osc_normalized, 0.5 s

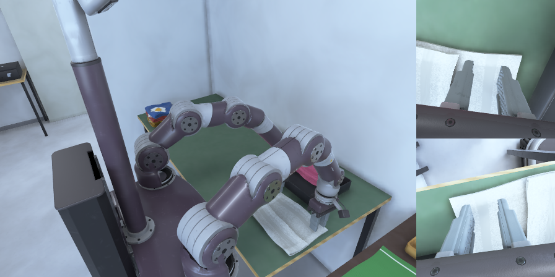R 531 -126 834, -9 -2 -100, -100 0 9, 33. L 525 93 837, -7 2 -100, 100 0 -7, 33. Base. Camera -87 -533 1629, 38 77 -52, 87 -48 -7

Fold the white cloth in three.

[0.018, 0.000, 0.009, 0.001, -0.014, 0.000, 0.30, 0.016, 0.000, 0.008, 0.001, -0.014, -0.001, 0.30, 0.000, 0.000, 0.000]
